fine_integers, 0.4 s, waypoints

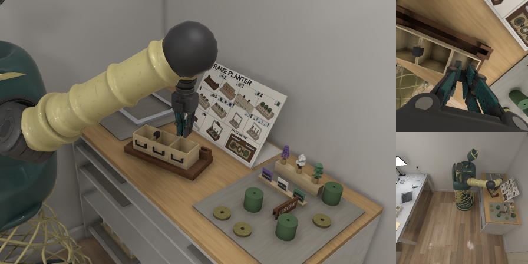R 596 -218 159, 0 -1 -100, 44 -90 1, 14. Base. Camera -157 -1192 915, 55 65 -53, 78 -62 4
59611,-21827,15923,30521,7008,15,1381,0,0,0

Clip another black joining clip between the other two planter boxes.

57773,-18495,12927,30900,5579,-106,701,-4,2,1
